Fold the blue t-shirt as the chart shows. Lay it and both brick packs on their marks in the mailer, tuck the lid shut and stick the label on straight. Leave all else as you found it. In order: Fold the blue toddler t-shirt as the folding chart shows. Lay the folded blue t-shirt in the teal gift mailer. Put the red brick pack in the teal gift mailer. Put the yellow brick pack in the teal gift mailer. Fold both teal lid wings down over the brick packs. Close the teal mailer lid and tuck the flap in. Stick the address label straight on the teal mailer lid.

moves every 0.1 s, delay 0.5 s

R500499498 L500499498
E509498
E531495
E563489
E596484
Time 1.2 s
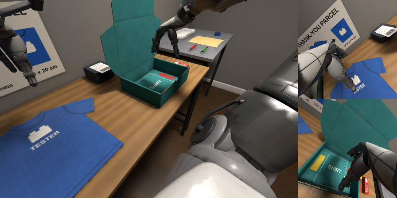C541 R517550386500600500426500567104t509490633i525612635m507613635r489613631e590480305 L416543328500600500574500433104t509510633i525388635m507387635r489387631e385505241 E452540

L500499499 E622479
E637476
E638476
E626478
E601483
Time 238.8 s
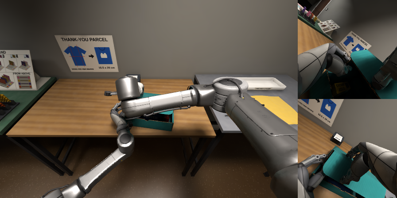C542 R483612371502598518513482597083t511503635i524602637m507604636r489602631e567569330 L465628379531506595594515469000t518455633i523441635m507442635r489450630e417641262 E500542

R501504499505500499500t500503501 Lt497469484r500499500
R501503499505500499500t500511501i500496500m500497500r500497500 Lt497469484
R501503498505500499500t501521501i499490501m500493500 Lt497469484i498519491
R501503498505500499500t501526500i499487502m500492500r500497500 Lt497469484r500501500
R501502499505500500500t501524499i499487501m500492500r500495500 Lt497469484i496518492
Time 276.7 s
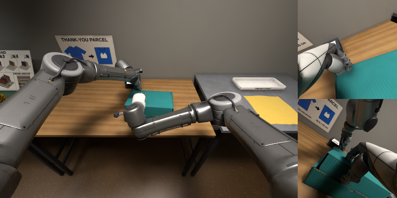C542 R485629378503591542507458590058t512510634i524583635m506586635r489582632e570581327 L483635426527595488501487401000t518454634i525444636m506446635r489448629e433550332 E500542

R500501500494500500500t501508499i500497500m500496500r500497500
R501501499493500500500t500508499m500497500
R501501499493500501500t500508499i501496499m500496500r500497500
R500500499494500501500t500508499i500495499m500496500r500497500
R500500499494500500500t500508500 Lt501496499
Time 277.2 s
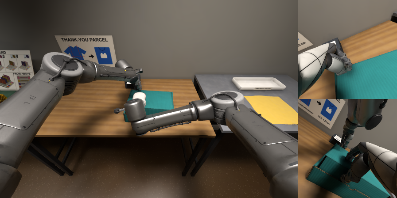C542 R485630378502594533508467594056t512513634i524583635m506585635r489582632e570579327 L483634426527595488501487401000t518454634i525444636m506446634r489448629e433549332 E500542

R500501499494500500500t500506500i500498500r500500499
R500501498494500501500t500503500i500501501m500498500r500504500
R500500498494500501500t500499500i500505501m500502500r500509500
R500500499494500500500t500501500i500503500m500499500r500506500
R500500499494500500500t499497500i500506500m500502500r500507500
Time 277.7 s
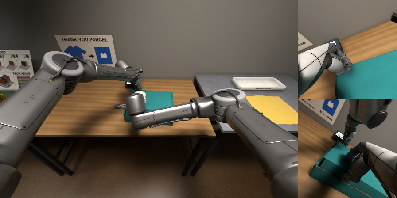C542 R485630377501598522508478597051t513516634i525581635m507585635r489578632e570578327 L483635426527595488501487401000t518455634i525444636m506446634r489448629e433549332 E500542

R500500499494500501500t500499500i500501500m500499500r500501500
R500500498494500501500t499496500i500503500m500503500r500504500
R500500498494500501500t500499500i500499500m500501500r500501500
R500500499494500500500t499496500i500503500m500504500r500504500
R500501499494500500500t500499500i500501500m500501500r500501500 Lt501497499
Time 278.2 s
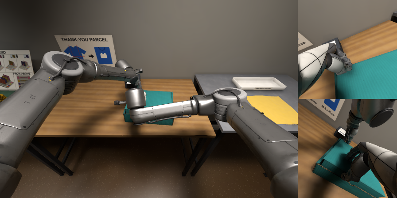C542 R485630377501599512508488599052t513517634i525585636m507586635r489585631e570577328 L483635426527595488501487401000t518454634i525444636m506446634r489448630e433549332 E500542

R500502498495500501500t499497500i500504500m500504500r500503500
R500503498495500501500t500499500i500502500m500501500r500501500
R500504499495500500500t500497500i500504500m500503500r500503500e498497501
R500504499495500500500t500499499r500501500
R500503498496500501500t500498499i501504499m500503500r500502500
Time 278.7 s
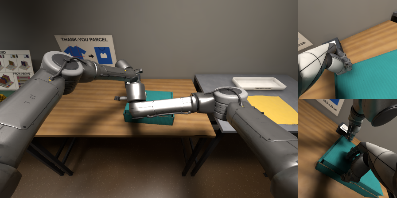C542 R485631376500600500508500600059t512513634i525588636m506589635r488589631e570576328 L483635426527595487501487401000t518454634i525444636m506446634r489448630e433549332 E500542

R501503499497500501500m500501500
R501502499t500499500m500499500
Ri500499501m500499501
Rm500499501
hold
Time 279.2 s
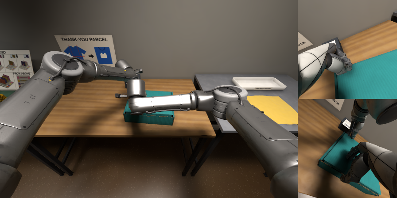C542 R485632375499600491508509599065t512511634i524592636m506593635r488592631e570576328 L483635426527595487501487401000t518454634i525444636m506446634r489448630e433549332 E500542

Rm500498501
R500501499m500498500 L500499497
R500503499 L499497497
R500504499 L499495498
R500503498 L499493498
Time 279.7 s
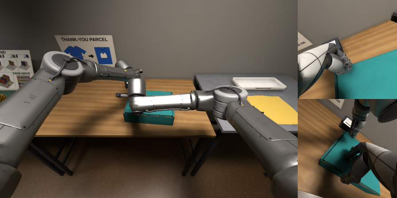C542 R485633375499599490508511599067t512510634i525593636m507594635r488593631e570576328 L483635426527595487501487401000t518454634i525444636m506446634r489448630e433549332 E500542

R500503498 L500492497
R500503498i499500499 L500492497
R500504499 L499493498
R501504499 L499494498
L500495498
hold
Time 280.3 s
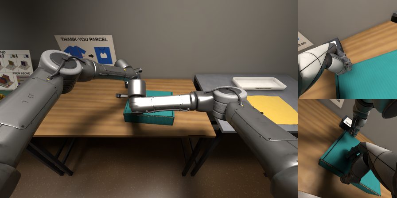C542 R485634375498599490508510599066t512510634i525593636m507592635r488593631e570577328 L483633425527595487501487401000t518454634i525444636m506446635r489445631e432547331 E500542

Ri501500501
Rm500501501
hold
hold
R501498499t500501500i500499499r500499500
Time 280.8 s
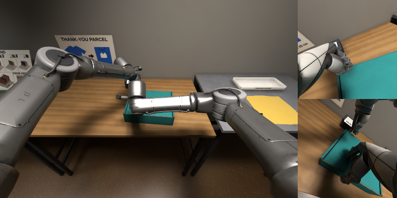C542 R485635375499599490508510599066t512510634i524592635m507591635r488593631e570577327 L482631425527595487501487401000t518454634i525444636m506446635r489445631e431546331 E500542

R502495499500499500500m499500500
R502492499
R503489498500499500500i500499500m500499499r500499500
R504488498t500501501
R504487499500499500500m501499500r500499500
R503488499501498500500t500501500i500499500
R503488499t500502499i500498500r500498500
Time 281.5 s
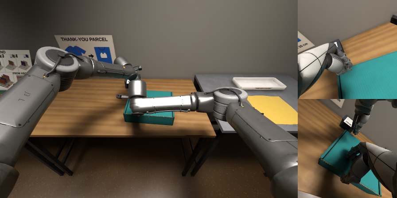C542 R486634375499599490507510599065t512510634i525591635m506592636r488592631e571576327 L482631425527595487501486401000t518454634i525444636m506446635r489445631e431546331 E500542

R504488499500499500500t500510499i500494500m500498500
R504489499500499500500t500501500i500499500
R503490499m500499500
R502492499500499499500m500499500
R501494499t500499500e500494501
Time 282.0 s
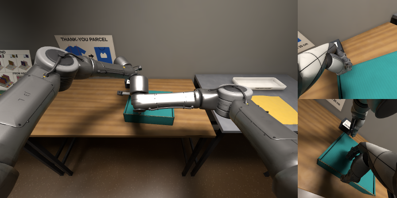C542 R487628374499600491505510599062t512512634i525590635m507591635r488591631e573573328 L482631425527595487501486401000t518454634i525444636m506446635r489445631e431546331 E500542

R501496499e500495501
hold
hold
hold
hold
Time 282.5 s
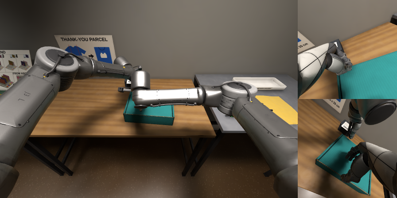C542 R489623374500600490503510599059t512513634i525588635m507589635r488590631e575570328 L482631425527595487501486401000t518454634i525444636m506446635r489445631e431546331 E500542

hold
R499499499
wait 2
R504498499501499501500i500499500r500499500 L500498497
R509496498501498501500t500502500i500498500m500498500r500498500
R514494498501496501500t500504500m500499500r500498500 L500496498
R518492499502495502500t501512499i500494500m500496499r500496500 L501495498
